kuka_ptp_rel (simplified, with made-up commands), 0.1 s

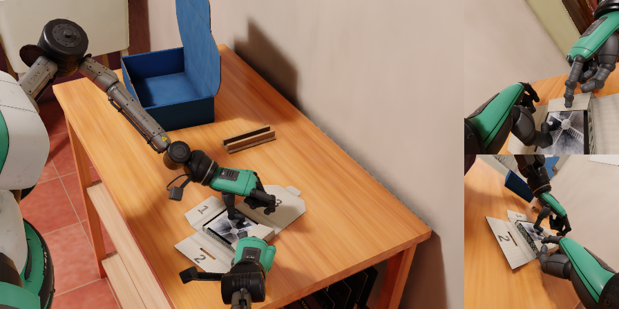R joints 85 38 -98 103 65 -20 12, 494 62 3, 15 31 -94, 41 84 35, 0, tips 33 78 94, 31 115 119, 5 40 64, -10 38 59, -22 37 54. L joints -54 121 33 116 -19 -19 120, 549 171 32, 38 -22 -90, -78 44 -44, 29, tips 16 -16 107, 16 -77 108, 6 -44 74, -10 -40 66, -22 -39 60. Torso joints 233. Camera 238 -678 924, 23 75 -62, 96 -28 0

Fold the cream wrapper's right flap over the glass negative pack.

R: PTP_REL {A1 -0.05, A2 -0.03, A3 -0.01, A4 -0.06, A5 -0.01, A6 0.03, A7 -0.03}
R: SET_index({index_x -0.6, index_y -1.5, index_z 0.2})
L: PTP_REL {A1 0.18, A2 -0.03, A3 -0.11, A4 0.06, A5 0.10, A6 0.04, A7 -0.05}
L: GRIP(31.9)
L: SET_thumb({thumb_x -0.3, thumb_y 1.8, thumb_z 1.6})
L: SET_index({index_x -0.5, index_y -1.6, index_z 2.0})
